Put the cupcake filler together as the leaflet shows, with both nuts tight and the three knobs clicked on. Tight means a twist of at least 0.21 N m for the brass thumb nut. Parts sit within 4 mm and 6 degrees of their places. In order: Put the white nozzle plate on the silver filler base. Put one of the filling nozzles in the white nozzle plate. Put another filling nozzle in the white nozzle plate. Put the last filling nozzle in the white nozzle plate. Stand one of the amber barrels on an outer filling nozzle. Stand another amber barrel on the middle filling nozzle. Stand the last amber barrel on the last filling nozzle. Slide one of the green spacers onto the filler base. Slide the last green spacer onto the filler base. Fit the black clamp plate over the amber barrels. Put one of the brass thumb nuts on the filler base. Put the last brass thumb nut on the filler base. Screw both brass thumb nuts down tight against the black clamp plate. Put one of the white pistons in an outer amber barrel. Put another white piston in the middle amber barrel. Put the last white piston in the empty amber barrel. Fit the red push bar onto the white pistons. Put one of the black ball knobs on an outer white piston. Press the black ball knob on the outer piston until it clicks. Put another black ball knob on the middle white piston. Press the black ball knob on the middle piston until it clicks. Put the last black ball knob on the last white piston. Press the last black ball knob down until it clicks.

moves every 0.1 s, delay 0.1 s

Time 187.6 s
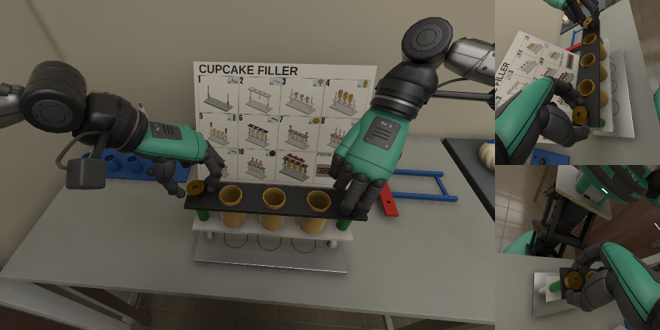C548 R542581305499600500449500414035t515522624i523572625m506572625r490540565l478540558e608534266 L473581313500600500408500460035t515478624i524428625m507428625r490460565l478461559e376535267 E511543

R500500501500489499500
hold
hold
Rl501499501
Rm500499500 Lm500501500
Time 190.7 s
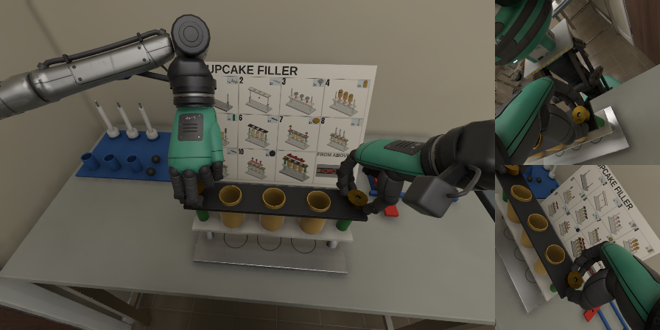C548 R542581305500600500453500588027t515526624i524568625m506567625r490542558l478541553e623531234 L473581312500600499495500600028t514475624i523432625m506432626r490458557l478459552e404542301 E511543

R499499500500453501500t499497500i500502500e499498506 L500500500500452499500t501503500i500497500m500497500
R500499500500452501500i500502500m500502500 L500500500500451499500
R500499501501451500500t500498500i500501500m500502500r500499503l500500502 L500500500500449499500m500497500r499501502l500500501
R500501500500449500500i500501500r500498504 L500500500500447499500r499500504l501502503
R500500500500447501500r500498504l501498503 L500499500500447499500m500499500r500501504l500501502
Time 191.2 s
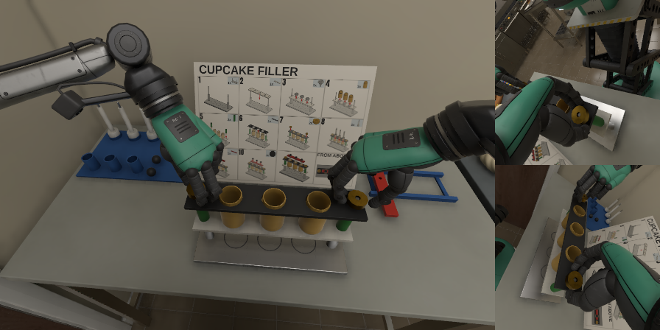C548 R542582305501600500404501526033t514522624i524571625m506571625r490542559l478541553e622532240 L473582312499600500423499563034t514478624i524429625m506429626r490458557l478459553e388540287 E511543

R500500499500447501500r500498503l501498503e480502542 L500499500500447499500r501503504l501502503
R500500499500448500500r500500502l501500502 L500499499500447499500r501502504l501502503
R500500500500449500500r500500502l500500502 L500499499500449499500
R500500500500449500500l500500502e472499538 L501499499500464499500r500500502l500500502
R500501500500449500500r500500502 L501499499500484499500r500500502
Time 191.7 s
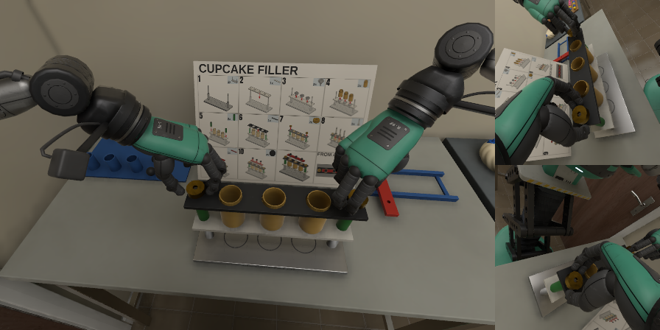C549 R542581305500600500422500437035t515522624i524571625m506572625r490540564l478540557e612533260 L473581313499600500404499473035t515478624i524428625m506428626r491460564l479462557e376535269 E511543

R500500500500463499500
R501500500500483499500l501500501 Lr499499501l500499501
R501500500
hold
hold
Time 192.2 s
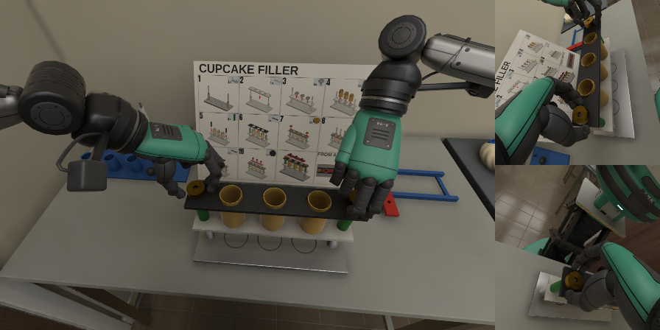C549 R542581305500600500464500407035t515522624i524571625m506572625r490540566l479539560e604533270 L473581312500600500408500460035t515478624i524428625m506428626r490460566l478461559e376535267 E511543

hold
R500500500t500504500i500497500m500496500 Lt500496500i500503500m500505500
R500500500500502500500t500505500i500496500m500495500 L500500500500502500500t500495500i500504500
R500500500500506500500 L500500500500507500500i500504500
R500500499500513500500i500501500m500500499 L500500500500513500500t501496499i500501500m500502499
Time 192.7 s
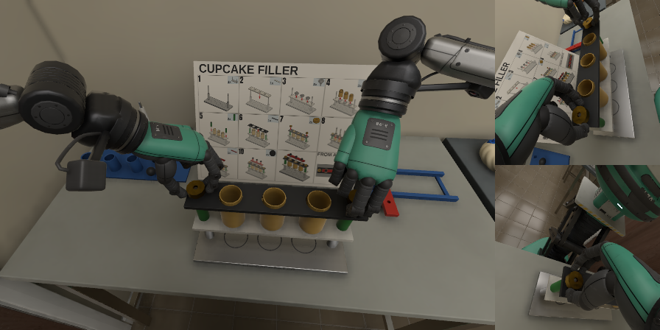C549 R542581305500600500462500408028t515525624i524568625m506568625r490540566l479539560e604533270 L473581312500600500408500462029t515475624i524432625m506432626r490460566l478461559e376535267 E511543

R501500499500528500500t501507499i500499500m500498499r500501498l500500498e516497483 L500500500500528500500t501491498i500502499m500504498r500500498l501500498
R501500500500543499500t502513497i499496499m500495498r500500497 L500500500500543500500t501486497i499505499m500506498r500500497e510502523
R501499500500550499500t502514496r500500497l501500497 L501500500500550500500i499506499m500506498l501499497
R500499499500552500500t502514496i499494499m500493498r500500497 L501499500501552500500t499487497i499507499m500507498r500500497
R500499499501552500500t502513497r500500497l501500498 L501500499501552500500r500500497l501500498
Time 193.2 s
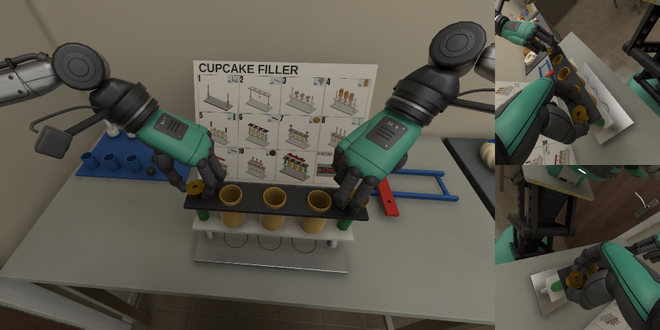C549 R542581305501600500414501449025t514527624i523568625m507567625r490540563l479539557e613532259 L473581312500600500404500526026t516473624i523432625m506433625r490460563l479460556e380536276 E511543

R500499499501552500500r500500497l500500498e521495457 L500500499500552500500t499489497m500506498l500500498
R500499499501552500500m499493498r500500497l500500498 L500500499500553500500t499491498i500504499m500504499r500500497l500500498
R500499499500551500500t502511497m499494498l500500498 L500500499500553501500t499492498i500503499m500503499l500500498
R500499499500549500500t502509498i500496499m500495499r500501497l500501498 L501500499500550501500t499494498i500502499r500499497l500499498
R500499499501548500500t502507498i500497499m500496499l500501498 L501499499501547500500t499494499i500501500m500502500
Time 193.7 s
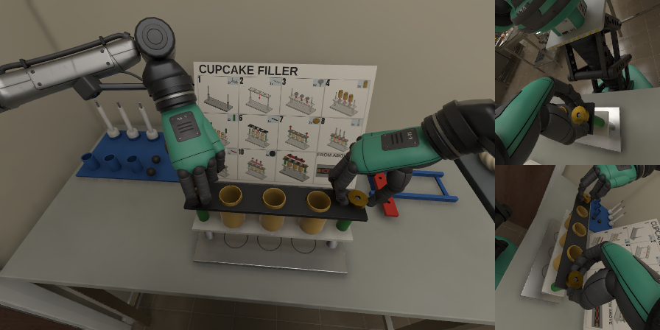C548 R542582305501600499408501539025t514527624i524567625m506567625r490540559l479540554e622531239 L473581312500600500466500594026t515474624i524433625m506433625r490460559l478460553e396541295 E511543

R500499499501547500500t502506498m500497499 L500499499501532500500t499492499r500498499
R499499499500547500500t501505499i499498500r500501499l500501499 L500499499500514501500t499489498i499504500m500504499
R499499500500535500500t501507499i499497500m500496499r500502499e498496507 L500500499500503501500i499504499r500499499l500500499
R499499500501517500500t501511498i499494499m500493498 Lt499492498i500502499m500502499r500499499
Rt502513497m500494498 Lt499494498i500501499m500501499
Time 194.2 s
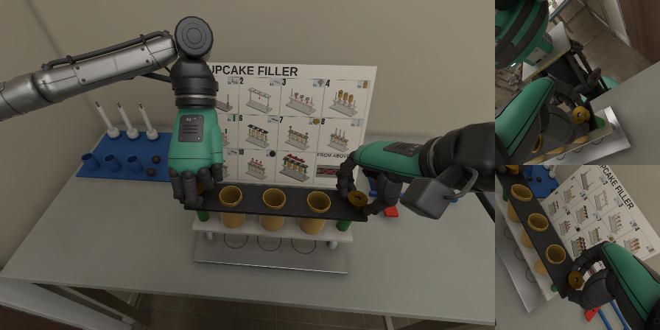C548 R542582305500600500458500591026t514526624i524567625m506567625r490542557l478541552e623531235 L474581312500600499503501600026t515474625i523433625m506434625r490458557l478459552e406542302 E511543

Rt502512498i500496499r499501499 Lt499496499r500500501l501500501
Rt502509498i500497499m500496499 Li499500500m500500499r500501502l501501502
Rt502506499i499498500r499500500 Lt499492499i500502500m500501500r500501503
R500499499t502505499i499499500m500497500r500499502l500500501 Lt499488497i500504499m500503499r500500501l500500501
Rt502504499m500498499r500499503l501499502 Lt500486496i500505499m500505499r500499499l500499499
R500499498t502503499i500499499m500498499r500499503l501499503 Lt500488497m500504499r500499498
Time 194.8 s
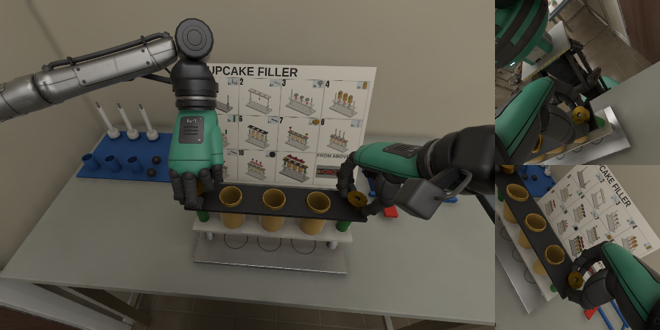C548 R542582305500600500459500591026t514526625i524567626m506567625r490542557l478541552e623531235 L474582312500600500503500600026t515474625i524433625m506433625r490458559l479460553e406542302 E511543

Rr500499503l501499503 Lt500490497i499503499m500503499r500499497l500499498
Rt501502500i500499500r500499503 Lt500491498
Rt501505499i500497500m500496499r500500502
L500499499500499500500t500494499i500502500m500502500
R500499499500497500500t500501500i500499500m500499500r500500499 L500499499500496500500t500498500i500501500m500501500
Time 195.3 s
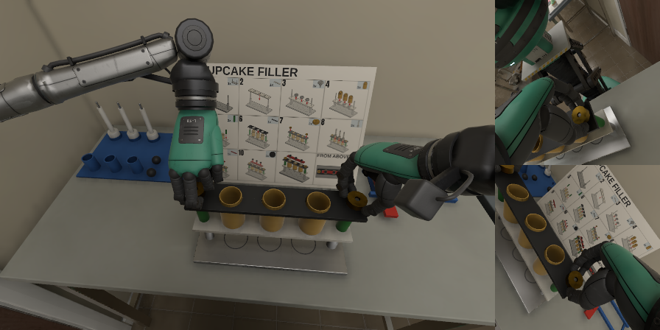C548 R542582305500600500459500591026t514527624i524568626m507568625r490541562l479540556e623531235 L474582312500600500502500600026t515474624i523433625m506434625r490457556l478458551e406542301 E511543

R500499499500490500500t500499500i500501500m500501500l500500499 L499499499500490500500t500501500i500499500m500499500r500500501
R500500499500474500500t500498500i500502500m500502500 L499500500501474500500i500498500m500499500
R500500499500460500500t500497500i500502500m500502500 L500500500501459500500t500501500i500497500m500498500e471497480
R499499500500454501500t500497500i500503500m500502500 L499500500500453500500t501502500i500497500m500497500
R499499501500452501500e496499517 L499500500499452499500i500499500
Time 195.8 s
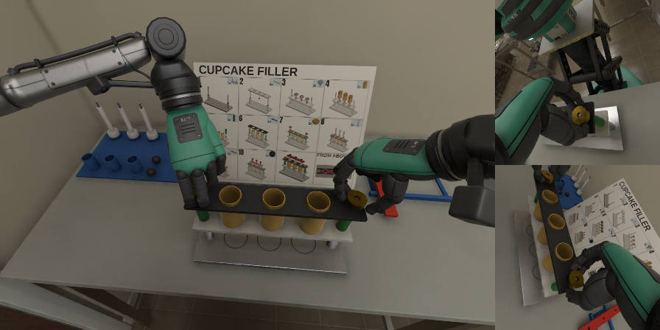C548 R542582305501600500425501566031t514524624i524570626m506570626r490541561l478540555e624531233 L474581312499600500460499591030t514476624i524430625m506431625r490457557l478458551e399541297 E511543

R500499501500450500500t500498500i500501500m500502500 L500499501500450499500
R500500500500449500500r500500502l500500502 L500500501500448500500i500499500m500498500r500501502l500500503e467490462
R500500500500448501500t501499500 L499499500500447499500r500502506l501502505
R500500500500447501500r500500502 L499499500500446499500t500501500r500501504l500501503
R499500500500448501500r500500502l500500502e477502542 L500500500500447499500r499500504l501502505
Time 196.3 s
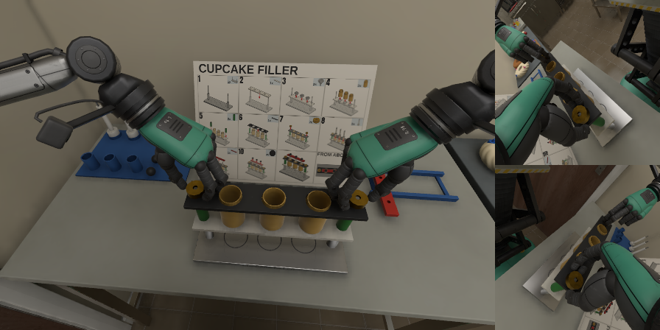C549 R542581305500600500402500481035t515522624i524572626m506573626r490541562l478540557e619531247 L473581312499600500402499522035t515478624i524429625m507428625r490459561l478460555e382537279 E511543

R499500500500449500500r500500502 L500499500500449499500r500500502
R500500501500449500500r500500502 L501499499500463499500r500500502
R500500500500448500500r500500502l501500501e471499535 L501499499500482499500r500500502l500500502
R500500500500461500500 Ll500500501
R501500501500481499500 Lr500501501
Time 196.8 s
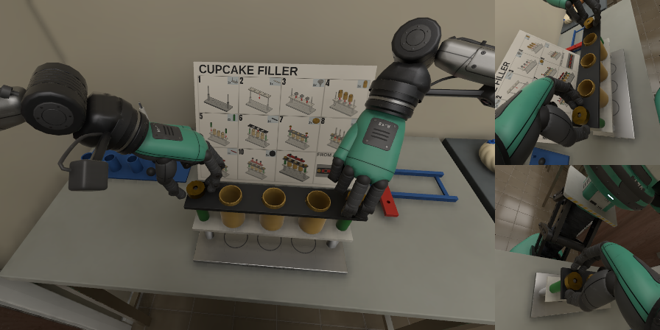C548 R542581305499600500456499410035t515522624i524572626m506573626r490541565l478540559e606533267 L473581313501600500409500459035t515478624i524429625m507428625r490459565l479461559e376535267 E511543

Rl500499501 Lr500501501
R501500499501500499500
R500500499
Ri499498500m500498500 Lt500499500i500499500m500501500
Rt500502500m500497500 Lt500495500i500504500m500505500
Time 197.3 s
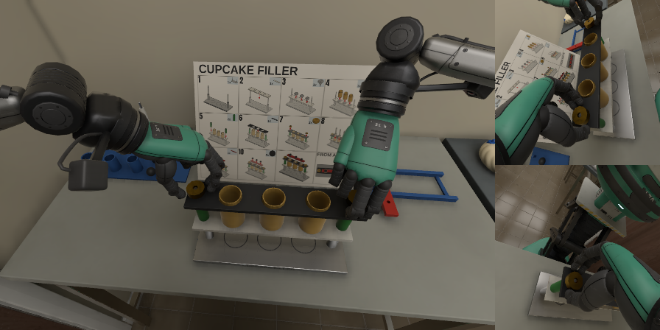C548 R542582305500600500464500407035t515522624i524572626m506573626r490541566l478539560e604532270 L473581313500600500408500460035t515478624i524428625m507428625r490460566l479461560e375535267 E511543

R500500500500501500500t500505499i499496499m500497499l501500499 L500500500500501500500
R500500500500505500500t500502500i500497500m500497500l501500500 L500500500500505500500m500504500
R500500500500510500500t500501500i500498500m500498500 L500500500500510500500i500499500m500501499
R500500500500522500500t500506499i500497499m500496499r500500499l500500499 L500500500500522501500t501493498i500501499m500502498r500500498l500500498
R501500499500537500500t501510498i500494499m500495498r500500497l500500497e522499475 L500500500501537501500t501487497i499504499m500505498r500500497l501500497
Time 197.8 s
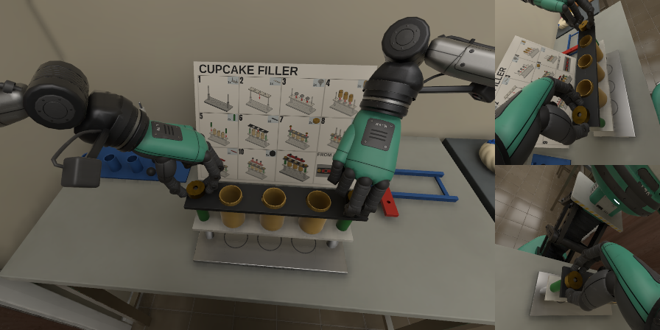C548 R542582305500600500454500411029t515524624i523568626m506568625r490541566l479539560e605532269 L473582313500600500405500470028t515475625i524431625m506433625r490460566l479461559e376535268 E511543

R501500499500548500500t501508499i500496499l501500497 L500500500500548500500t501490497
R501499499500551500500t502508498i499496499r500500497 L501500500500552500500t500490498i499505500r500500497l501499497
R500499499500551500500t503509498i499495499r500500497l501501497e525497460 L501500499500552500500t499489497i500506499m500506498r500500497e525507538
R500500499500551500500t503510498m500496499 L500499499501552500500l500500498
R500499499500552500500t503511498i499494499r500500497l500500498 L500499499501552500500r500500497l500500498
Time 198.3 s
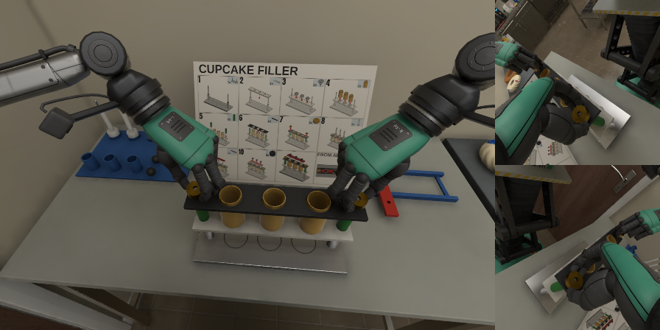C549 R542582305501600500403501477025t514526624i524566625m507566625r490540561l479540555e617532253 L473581312500600500416500554025t515473624i524432625m506433625r490460561l479460555e384539282 E511543

R500499499501552500500r500501497l500500498 L500500499500552500500l500500498
R500500499501550500500t503510498l500500498 L500500499500551501500e536503532
R500500499500548500500t503508498i499495499r500501498l500501498 L500499499500549501500i499504499r500499498l500499498
R499500499500547500500t503505499i499497499m500498499r500501498 L499499499500539501500
R499500498500547499500t502504499l500501499e501494496 L499499499501521500500
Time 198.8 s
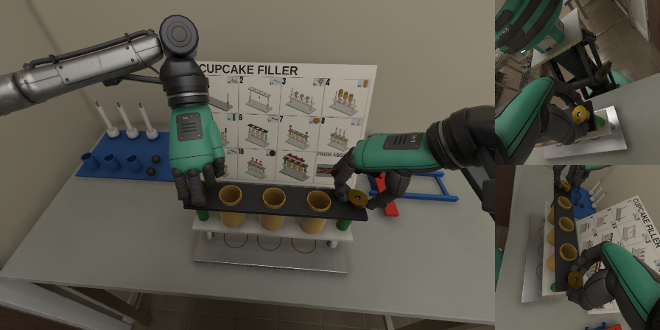C549 R542582305500600499422501563025t515526624i524567626m507566625r490541558l479540552e623531235 L474581312500600499492501600025t515473624i524433625m507434625r490459558l479460552e402541299 E511543

R499499498501541499500t502504499m500499500r499501500l500501500 L499499499501506500500t501489497r499499499l500499499
R499499499501524499500t502505499i499496499m499497499
R499499500501509500500t503509498i499494499m499495499
Rr500501499 Lt501488497r500498499
Rt502508499i500495499m500497499l500500499
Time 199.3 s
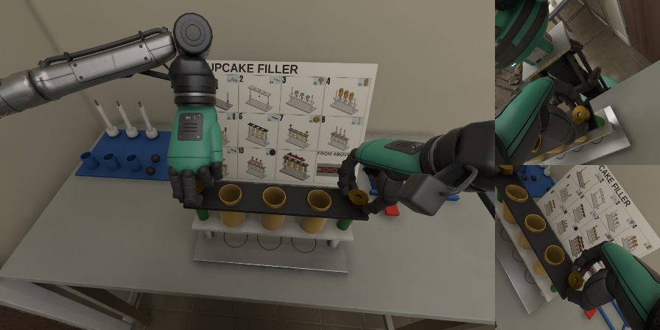C549 R542581305499600500460500592025t515526624i523566625m506566625r490542557l478541552e623529235 L474581312500600500503500600025t515473624i524433625m507434625r490458556l478458551e405541301 E511543

R500500499500499499500t501505499i500497499m500498499 L499499499500499500500t501492498i500503499m500503499r500499500
R500500499500496499500t500501500i500499500m500499500r500499500l500500501 L499499499500496500500t500498500i500501500m500501500r500501500
R500500499500488500500t500499500i499501500m500501500r500499501l500500501 L499499499500488500500t500501500i500499500m500499500e493496495
R499500499499473500500t500498500i499501500m500502500 L499499500500473500500t500501500i500498500m500498500r500501500
R499500499500461500500t499498500i500502500m500502500 L499500500500460500500t501502500i500497500m500498500
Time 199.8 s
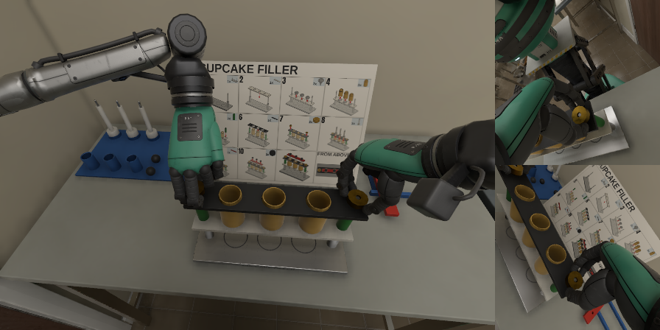C549 R542582305500600500448500586027t516525624i523568626m506567625r490542557l478541552e623529234 L474581312500600500490500600028t514475624i524432625m507432625r490458556l478458551e404541301 E511543

R500500500500455500500t499497500i500502500m500502500 L499501500500454500500t501502500i500497500m500498500
R501499501500453500500t500498500i500502500m500502500 L499500500500452500500i500499500
R500500500500451501500t500499500i500503500m500502500r500500501l501500501 L500499500500450499500e466491465
R499500500500448501500m500502500r500500503l500500502 L500499500500448499500t500501500m500498500r500500503l500501504
R500499500501447501500t500499500r500499504l501498505 L500499500500447499500i500499500r500501504l500501503
